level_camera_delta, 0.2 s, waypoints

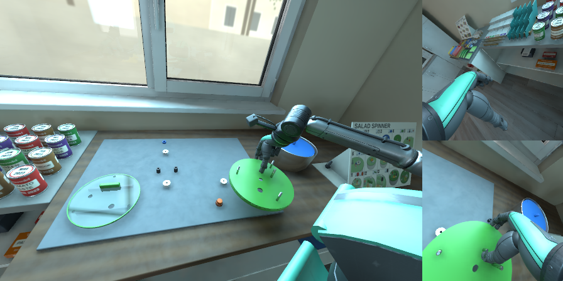R 226 348 413, -4 99 -15, 18 16 97, 66, tips 15 7 125, 24 89 126, 6 88 125, -10 43 56, -22 41 51. L -522 253 -127, 1 100 0, 93 -1 -36, 96, tips 15 12 123, 21 -106 124, 4 -106 125, -13 -107 122, -28 -104 102. Base. Head -39 25. Camera 465, 7 55 83, 99 -13 0

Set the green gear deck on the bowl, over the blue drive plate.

R521494492499527499485t500507500i500499500m500495500r500500500l500500500 L500500500500500500500 B500500500
